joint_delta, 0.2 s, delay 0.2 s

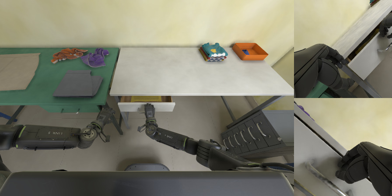R joints 23 13 -75 68 -71 -55 115, 521 4 732, 71 9 -70, 69 9 72, 7, tips 12 29 104, 17 49 105, 3 48 105, -10 50 102, -23 51 92. L joints 62 64 -123 123 -39 -56 116, 413 206 817, 42 -10 -90, -87 22 -44, 34, tips 12 -16 105, 17 -63 105, 3 -62 105, -10 -63 102, -24 -65 92. Torso joints 750. Base. Head 0 54. Camera 124 2 1410, 58 0 -81, 0 -100 0

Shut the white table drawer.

R549460504403505534540505t500500500m499511504r500500500l500500500 L500500500500501501500500t500500500i500500500m500500500r500500500l500501501
